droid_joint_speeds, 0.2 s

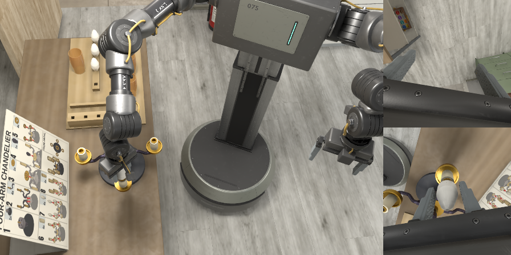R joints 97 20 -126 60 -63 22 -113, 651 -296 204, 0 0 -100, 91 -41 0, 44. L joints 133 34 -123 105 -75 32 155, 506 291 445, 0 0 -100, 0 100 0, 110. Torso joints 896. Base. Camera 1109 33 1369, -52 -13 -85, -34 94 6

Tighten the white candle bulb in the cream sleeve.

[0.14, -0.07, -0.44, 0.14, 0.38, 0.22, -1.81, 0.60, 0.00, 0.00, 0.00, 0.00, 0.00, 0.00, 0.00, 0.00, 0.001, 0.000, 0.000, 0.00]
